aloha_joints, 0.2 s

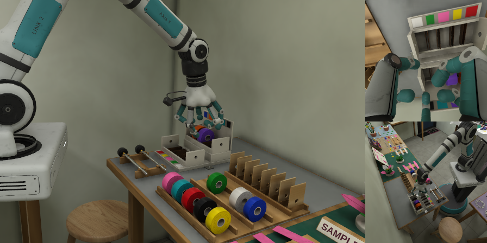R joints -24 20 106 -1 42 -22, 569 224 113, 17 7 -98, 68 72 17, 60, tips 0 -32 145, 25 -8 109, 16 22 109, -32 44 147, -26 -9 108. Torso joints 593. Base. Camera 300 -808 448, 19 94 -28, 98 -18 4
[-0.416, 0.357, 1.855, -0.012, 0.739, -0.382, 0.38, 0.000, -0.032, 0.145, 0.025, -0.008, 0.109, 0.016, 0.022, 0.109, -0.032, 0.044, 0.147, -0.026, -0.009, 0.108, 0.593, 0.000, 0.000, 0.000]

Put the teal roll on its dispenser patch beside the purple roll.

[-0.332, 0.328, 1.883, 0.003, 0.826, -0.468, 0.38, 0.000, -0.032, 0.144, 0.025, -0.008, 0.109, 0.016, 0.022, 0.109, -0.033, 0.045, 0.147, -0.026, -0.009, 0.108, 0.593, 0.000, 0.000, 0.000]
